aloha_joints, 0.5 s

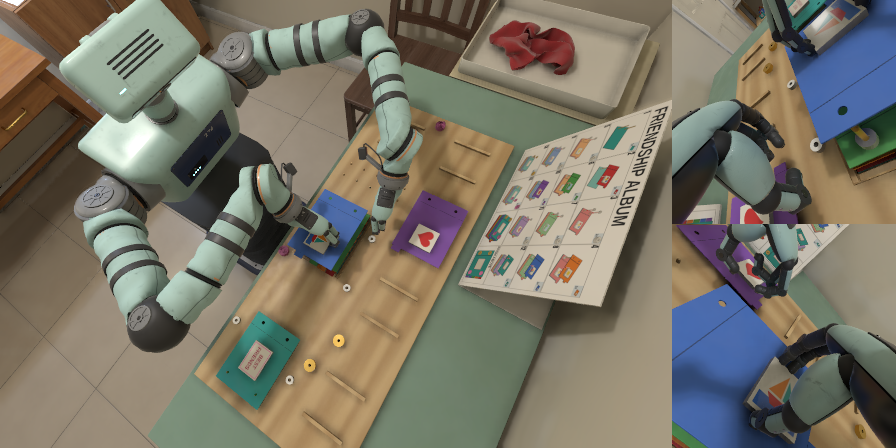R joints 111 48 -74 121 98 -112 134, 511 -23 874, 0 1 -100, 100 1 0, 51, tips 13 7 104, 18 70 105, 3 70 105. L joints 108 60 -83 89 132 -59 -13, 609 80 853, 0 0 -100, -27 96 0, 15, tips 14 -20 91, 14 -59 92, 5 -37 62. Torso joints 103. Base. Camera 739 -164 1551, -29 24 -93, 84 53 -13
[1.881, 1.041, -1.443, 1.550, 2.305, -1.025, -0.235, 0.19, 0.014, -0.020, 0.091, 0.014, -0.059, 0.092, 0.005, -0.037, 0.062, 1.935, 0.831, -1.289, 2.108, 1.718, -1.957, 2.330, 0.63, 0.013, 0.007, 0.104, 0.018, 0.070, 0.105, 0.003, 0.070, 0.105, 0.103, 0.000, 0.000, 0.000]

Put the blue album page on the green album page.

[1.881, 1.042, -1.443, 1.551, 2.305, -1.025, -0.236, 0.19, 0.014, -0.020, 0.091, 0.014, -0.058, 0.092, 0.005, -0.037, 0.062, 1.928, 0.799, -1.302, 2.093, 1.690, -1.953, 2.345, 0.45, 0.013, 0.025, 0.102, 0.017, 0.057, 0.104, 0.003, 0.063, 0.104, 0.103, 0.000, 0.000, 0.000]
